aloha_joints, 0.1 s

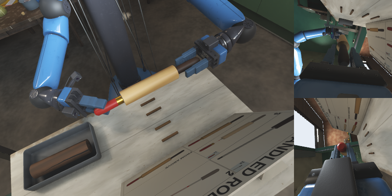R joints 38 -7 80 94 -82 -16, 467 -241 134, 73 68 2, 0 2 -100, 25. L joints 5 16 58 81 -97 -107, 493 30 135, -8 -99 -11, 100 -8 0, 46. Torso joints 759. Base. Camera 779 -218 541, -53 19 -83, 53 84 -14
[0.083, 0.280, 1.009, 1.417, -1.691, -1.868, 0.48, 0.672, -0.122, 1.396, 1.632, -1.434, -0.286, 0.26, 0.759, 0.000, 0.000, 0.000]

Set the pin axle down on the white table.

[0.079, 0.237, 1.191, 1.276, -1.679, -1.751, 0.48, 0.672, -0.119, 1.385, 1.648, -1.439, -0.285, 0.00, 0.759, 0.000, 0.000, 0.001]
